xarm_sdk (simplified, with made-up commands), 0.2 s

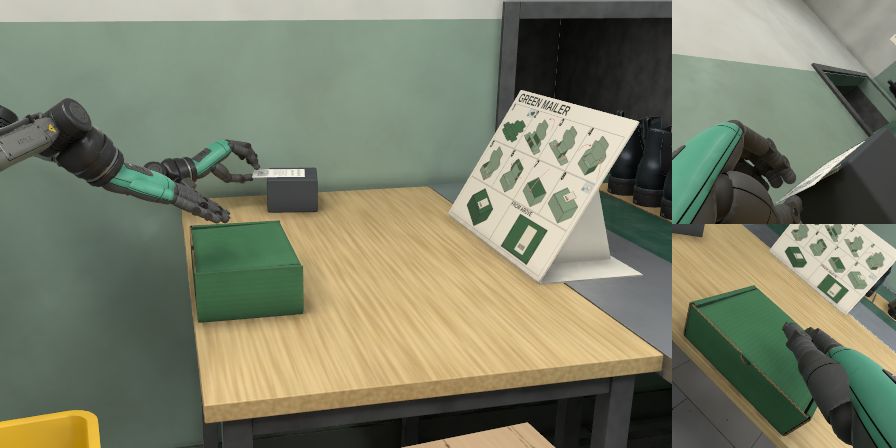R 471 -79 868, 6 16 -99, 95 28 10, 29, tips 56 104 74, 26 144 96, 5 153 102, -18 145 97, -40 124 84. L 680 494 831, 81 32 -50, -46 -18 -87, 14, tips 16 -34 122, 21 -61 124, 4 -66 124, -12 -67 122, -28 -69 109. Base. Camera 484 -1168 1211, 22 93 -29, 97 -23 0
right.set_servo_cartesian([470.6, -78.8, 868.4, 174.0, -7.8, 107.4])
right.set_gripper_position(260)
right.move_thumb(55.8, 104.2, 73.8)
right.move_index(26.5, 143.6, 96.4)
right.move_middle(4.7, 153.5, 102.0)
right.move_ring(-17.7, 145.0, 97.3)
right.move_little(-39.9, 124.3, 83.7)
left.set_servo_cartesian([680.5, 494.5, 831.4, -120.0, -0.1, -68.4])
left.set_gripper_position(123)
left.move_thumb(16.0, -34.4, 122.3)
left.move_index(20.5, -61.0, 124.3)
left.move_middle(3.9, -65.6, 124.3)
left.move_ring(-12.4, -66.9, 121.7)
left.move_little(-27.8, -68.7, 109.1)
base.move(0.0, 0.0, 0.0)

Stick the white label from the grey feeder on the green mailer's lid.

right.set_servo_cartesian([470.7, -78.8, 868.3, 174.0, -7.8, 107.4])
right.set_gripper_position(259)
right.move_thumb(55.9, 104.6, 74.0)
right.move_index(26.5, 142.6, 97.3)
right.move_middle(4.7, 152.9, 102.6)
right.move_ring(-17.8, 144.8, 97.7)
right.move_little(-39.9, 124.5, 83.7)
left.set_servo_cartesian([692.8, 491.7, 830.7, -119.8, 0.4, -68.4])
left.set_gripper_position(207)
left.move_thumb(15.0, -27.8, 124.2)
left.move_index(20.5, -66.3, 125.4)
left.move_middle(4.0, -66.2, 125.5)
left.move_ring(-12.5, -66.8, 121.7)
left.move_little(-27.0, -68.9, 109.1)
